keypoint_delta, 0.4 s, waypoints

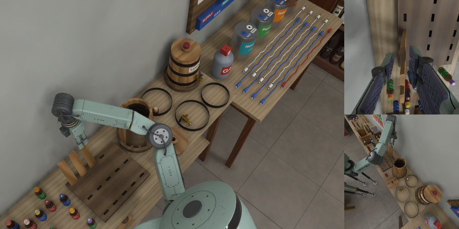R -307 1283 608, 7 99 -8, 76 -10 -64, 25. Base. Camera 1496, 5 86 50, 100 -6 0

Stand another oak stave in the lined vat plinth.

R501535499514499492506497498 B500500500
